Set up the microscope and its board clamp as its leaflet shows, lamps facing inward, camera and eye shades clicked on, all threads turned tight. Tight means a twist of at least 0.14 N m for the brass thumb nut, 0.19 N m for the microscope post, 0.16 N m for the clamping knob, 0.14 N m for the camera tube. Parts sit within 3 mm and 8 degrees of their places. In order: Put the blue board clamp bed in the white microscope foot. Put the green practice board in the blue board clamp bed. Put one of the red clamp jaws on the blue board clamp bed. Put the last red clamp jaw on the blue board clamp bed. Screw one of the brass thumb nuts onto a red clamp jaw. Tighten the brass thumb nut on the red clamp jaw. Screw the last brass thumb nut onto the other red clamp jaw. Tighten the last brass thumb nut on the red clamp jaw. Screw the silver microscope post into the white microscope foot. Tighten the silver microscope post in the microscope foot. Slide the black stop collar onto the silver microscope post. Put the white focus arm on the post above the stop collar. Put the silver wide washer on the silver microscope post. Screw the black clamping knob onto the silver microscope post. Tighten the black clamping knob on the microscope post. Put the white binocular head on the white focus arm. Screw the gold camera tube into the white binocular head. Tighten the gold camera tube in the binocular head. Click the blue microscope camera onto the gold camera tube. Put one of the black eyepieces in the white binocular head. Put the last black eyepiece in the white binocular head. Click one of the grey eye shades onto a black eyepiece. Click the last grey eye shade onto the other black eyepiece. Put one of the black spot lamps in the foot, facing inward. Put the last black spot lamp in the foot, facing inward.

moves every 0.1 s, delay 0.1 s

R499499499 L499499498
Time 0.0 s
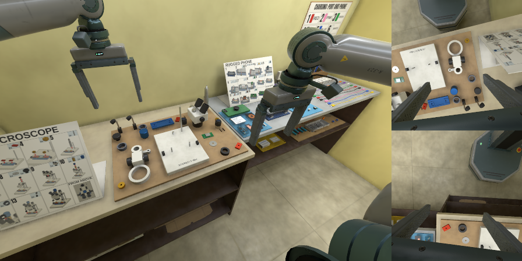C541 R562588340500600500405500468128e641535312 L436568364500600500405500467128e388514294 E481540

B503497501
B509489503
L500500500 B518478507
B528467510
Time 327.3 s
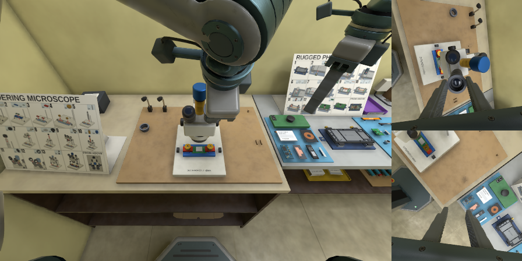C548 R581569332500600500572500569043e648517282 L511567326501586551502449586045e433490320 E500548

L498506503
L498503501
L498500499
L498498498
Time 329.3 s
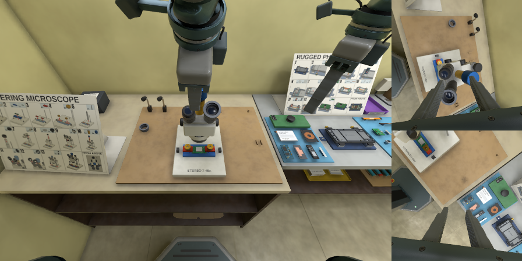C548 R581569331500600500572500570043e648517281 L494556334498591542507458591062e412492316 E500548

L441495544493502505500
L441499544493502505500
L443510542493503505500
L445522540493503506500e467530500
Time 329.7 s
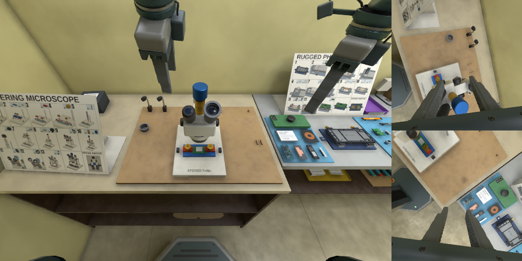C548 R582569331500600500572500569043e649517281 L479555346495593535511466593062e396501315 E500548

L452538535493503506500e473533504
L458550530493502506500e479535507
L465559524493502506500e485537510
L470564520493502506500e490539512
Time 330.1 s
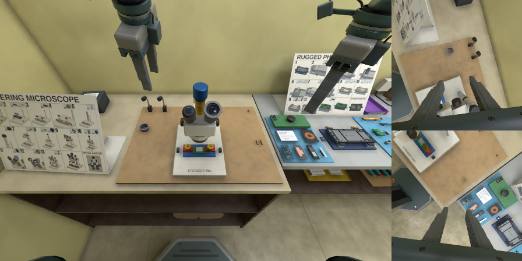C548 R582569331500600500572500570043e649517281 L464567358490596527516474595062e389511317 E500548

L472567518493503506500e493539512
L474567517493503505500e494539511
L474567517493503505500e495537510
L474567517493503505500
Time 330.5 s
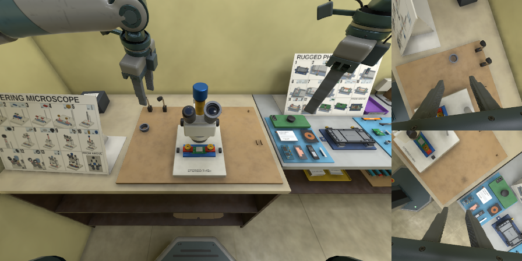C548 R582569331500600500572500569043e649517281 L455590365484597519521485597062e386523320 E500548

L473567517493503506500
L473567516493503506500
L475563515493503505500
L478558512494502505500
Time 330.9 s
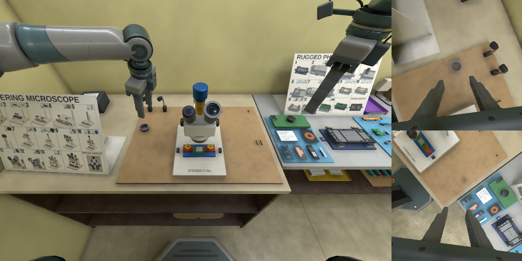C548 R582569331500600500572500570043e649517281 L448609369479597512524493597062e386535323 E500548

L482549509495502504500
L486539505e504520505
L492524503499501502500
L496512500
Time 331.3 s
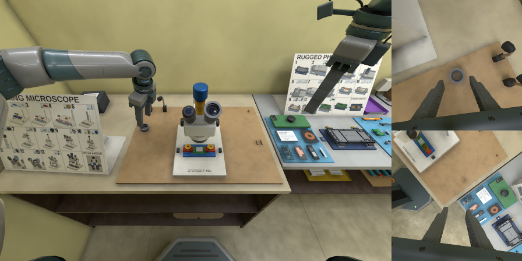C548 R582569331500600500572500569043e649517281 L442624372476597507526500597062e387542325 E500548

hold
hold
hold
hold
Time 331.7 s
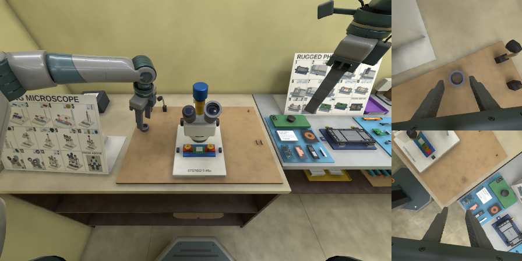C548 R582569331500600500572500569043e649517281 L442626373475597507526500596062e387542325 E500548

L496509500
L494519501
L492525502
L493524502
L495516501
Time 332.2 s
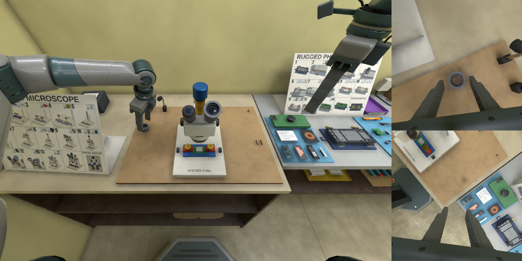C548 R582569331500600500572500570043e649517281 L440631373475597507526500596062e387546325 E500548

hold
hold
L499500499
hold
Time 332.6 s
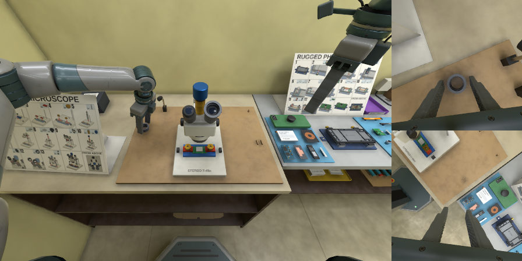C548 R582569331500600500572500570043e649517281 L439635374475597507526500596062e386547325 E500548

hold
L500499499500500500471
hold
hold
L499497499
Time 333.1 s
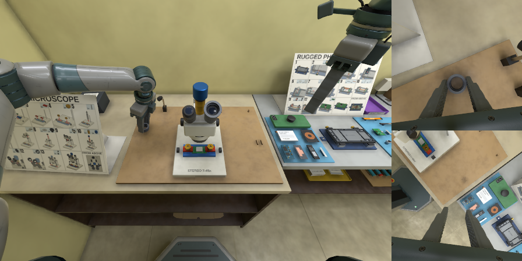C548 R582569331500600500572500569043e649517281 L439635373475597507526500596045e386547325 E500548

L500485499501500500500
L501471498502500500500
L506453494505500500500
L511442488506500500500e496468494
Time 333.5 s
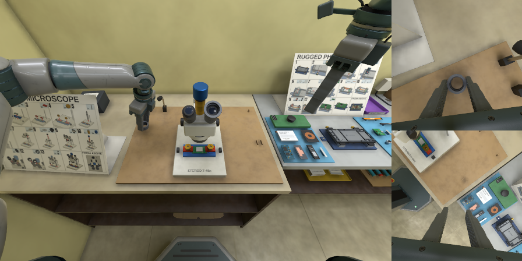C548 R582569331500600500572500569043e649517281 L440626373475596510527497596045e385544324 E500548

L517434483508500500500e499462494
L520431480508500500500e502459494
L522430479508500500500e505458494
L522429478508500500500
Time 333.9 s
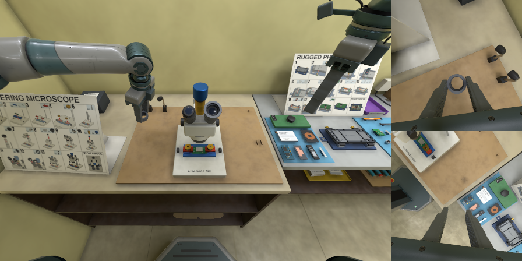C548 R582569331500600500572500569043e649517281 L446605367475595519527488596045e385532322 E500548

L522429478509500500500
L522429478509500500500
L522429478509500500500
L523430477509500500500e515456491
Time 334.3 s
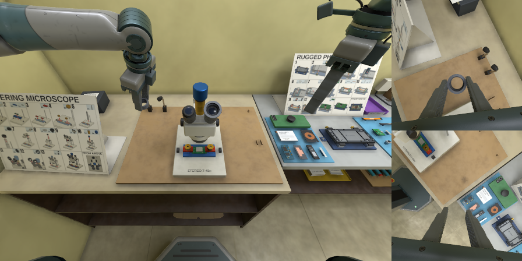C548 R582569331500600500572500569043e649517281 L453585362475593527527479594045e387519319 E500548

L525432475509500500500
L528436471509500500500e523447486
L535445464508500500500e530443484
L540456458508500500500e537446486
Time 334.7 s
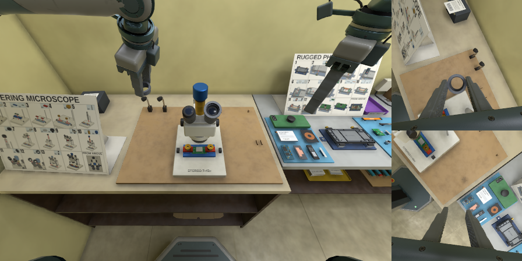C548 R582569331500600500572500570043e649517281 L463564352476589538527469591045e394503315 E500548

L546470453508500500500e544454491
L550482450509501500500
L551491448509501500500
L552496447509501500500
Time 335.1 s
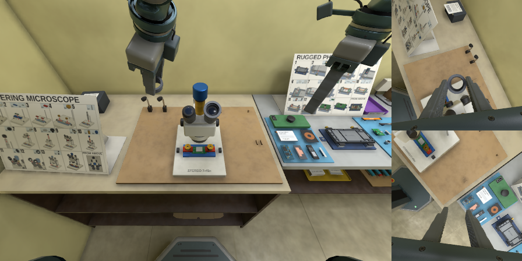C548 R582569331500600500572500569043e649517281 L476558339475586546527461588045e409489313 E500548

L550501450508500499500
L546504455507500499500
L536511468505500499500
L526515481504500500500
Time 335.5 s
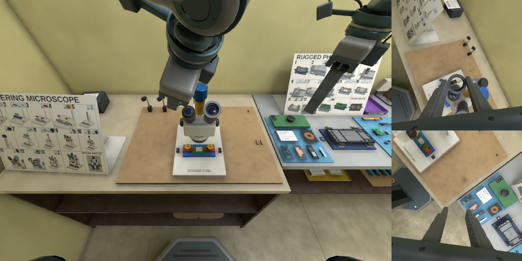C548 R581569331500600500572500569043e648517282 L492559324476581553527453584045e429481312 E500548

L514514492
L506509497
hold
hold
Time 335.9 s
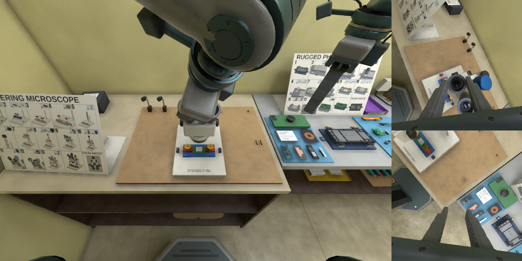C548 R581569331500600500572500569043e648517281 L495562323476580554527452583045e435481312 E500548

hold
hold
hold
L499500500500500499500
L499501501
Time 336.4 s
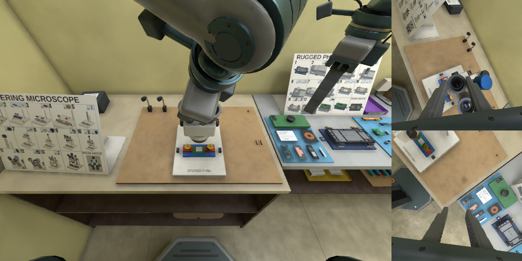C548 R581569331500600500572500570043e648517281 L495562323476580554527452583045e435481312 E500548

L499503502500501499500
L499505502
L499506503
L500506503
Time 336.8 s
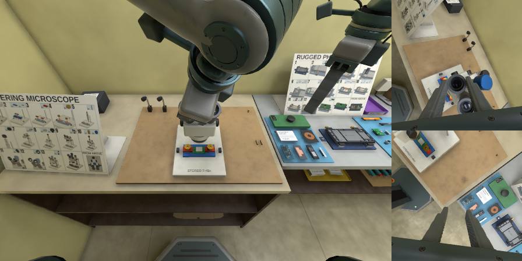C548 R581569331500600500572500569043e648517281 L495564324477581554528452583045e435482313 E500548

L500506503
L500507503
L499509504
L499510506e501505504
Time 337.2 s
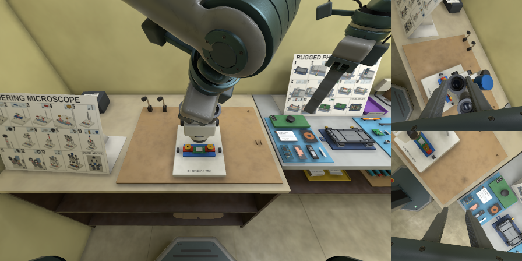C548 R582569331500600500572500569043e648517282 L495565325476580554528452583045e435483315 E500548

L499511507
L499510506
L499508504500500499500
hold
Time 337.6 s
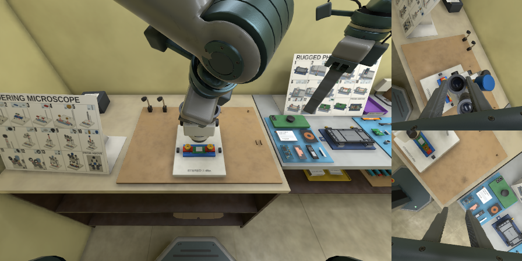C548 R581569332500600500572500569043e648517282 L495567326476580555528451583045e436484315 E500548

L500505503
L500502502
L499500500
L499498499
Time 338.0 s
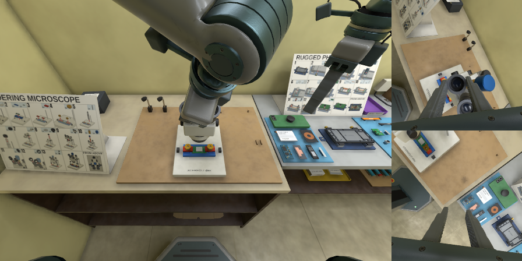C548 R582569332500600500572500569043e648517282 L495567326476580555528452583045e436484315 E500548

L499497498
hold
L499497497
hold
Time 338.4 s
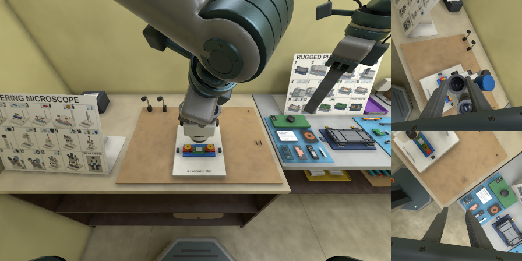C548 R581569331500600500572500570043e648517281 L495566325477581554527452583045e435483314 E500548

hold
hold
hold
R491503509501498501481 L499499499500500500510
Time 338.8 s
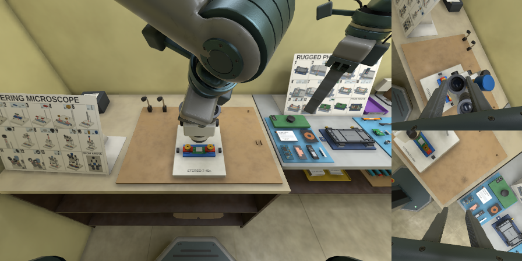C548 R581569331500600500572500570042e648517281 L495566325477580555527452583045e435483314 E500548

R483508520503496503500 L499498498500500500508
R472513535505493505500 L501490493
R464518546506491506500e482503530 L500482488498500499500
R459520553507489507500e478505535 L487478487495500497500
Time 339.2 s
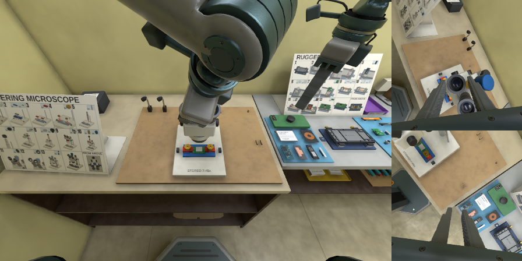C548 R575573340496600504568500574024e645518287 L495564324477581554528452583053e435482313 E500548

R456522555507489508500e476508537 L469480490491500496500
R454522556507488509500e475511537 L451487498488500494500
R453522557507488509500 L440494504486500494500
R454522558507488509500 L435499508485500494500
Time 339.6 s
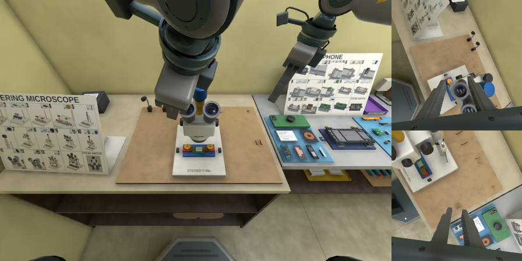C548 R560580360485598509557501582024e637520299 L482559323482588543525461589053e416484311 E500548

R455522557507488509500 L434501509485500494500
R454522556507489510500 L434503509485500494500
R452522553507489510500 L434505509485500494500e418544480
R448522550506489510500 L434508509485500494500e424545476
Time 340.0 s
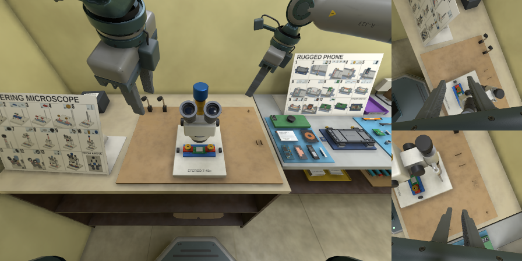C548 R546588377474596512546501589024e628526310 L462560326489595528523475594053e388497307 E500548

R445522546506488510500 L435510509485499494500
R440523540505488510500 L436513509486499494500
R437522535505488511500 L437515509486500494500
R434522529505489511500e458527530 L441516508487500495500
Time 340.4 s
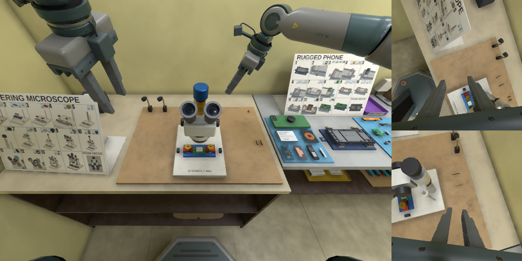C548 R528595390463592512534501594024e617534321 L442564329495599512522489597053e367511299 E500548

R432522525505489511500e457529528 L448516506488500495500
R431521523504489511500e453529527 L457513505490500496500
R431521521504489511500e449532527 L467510504492500497500
R431521521503488511500e446533524 L479506502
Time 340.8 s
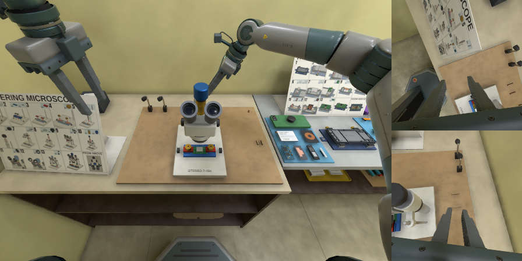C548 R509601396453587511523501597024e603542330 L430568331500600502522498598053e357522291 E500548

R431522521503488511500 L489503501e496504496
R431521520502488512500
R432520520502489512500 L500499499
R436521517502490511500
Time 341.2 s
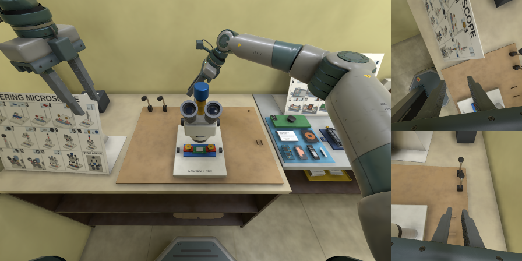C548 R488608403442581505510501599024e585552336 L427569332500600500522500598053e356522290 E500548

R442522514502491510500
R454522509502493508500
R466520505501495506500
R480514501
